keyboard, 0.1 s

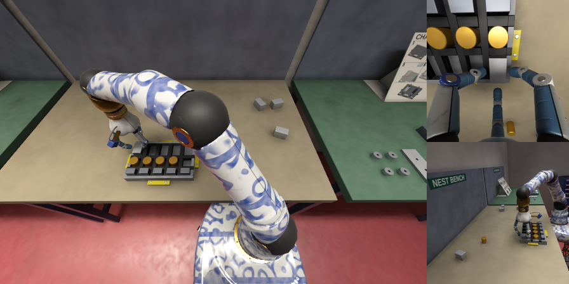R -292 495 344, 1 100 -2, -86 2 50, 47, tips 0 -32 147, 27 16 147, -27 15 146. Base. Head 0 55. Camera 1416, 0 82 57, 100 0 0

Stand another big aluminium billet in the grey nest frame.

> d4 r4 w2 z2 thumb 0 -1 0 middle -1 1 0
